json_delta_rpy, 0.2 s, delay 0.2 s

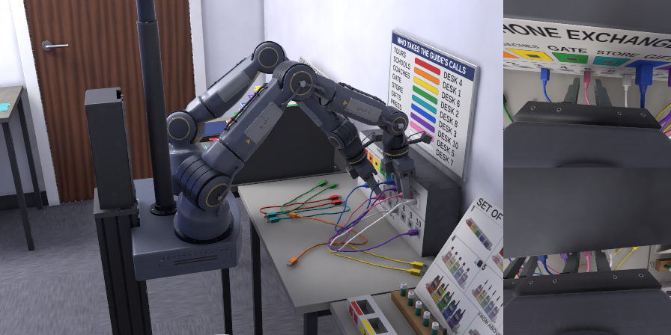R 641 -131 163, 21 -1 -98, -1 -100 0, 28. L 626 29 100, 50 -1 -87, -1 -100 0, 28. Base. Camera -91 -1559 938, 18 90 -40, 98 -21 -3

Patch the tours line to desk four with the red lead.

{"right": {"position": {"x": -10.7, "y": 19.4, "z": 15.9}, "rotation": {"roll": 0.1, "pitch": -2.2, "yaw": 0.0}}, "left": {"position": {"x": -22.1, "y": 13.3, "z": 20.4}, "rotation": {"roll": -0.1, "pitch": -0.2, "yaw": 1.0}}}
